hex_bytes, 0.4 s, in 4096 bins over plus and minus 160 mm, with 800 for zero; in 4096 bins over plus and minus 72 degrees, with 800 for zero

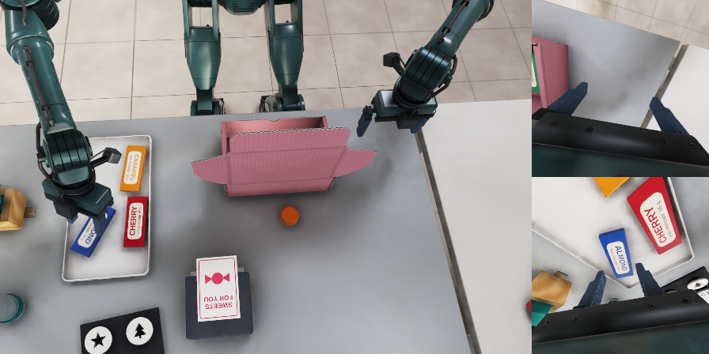R -318 801 228, -14 94 -30, 92 1 -38, 54. L 304 763 438, 0 100 0, 99 0 10, 110. Base. Camera 1635, 5 92 39, 100 -5 0

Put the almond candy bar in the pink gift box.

87280197B7FC8017F4836800800800800800800000800800800
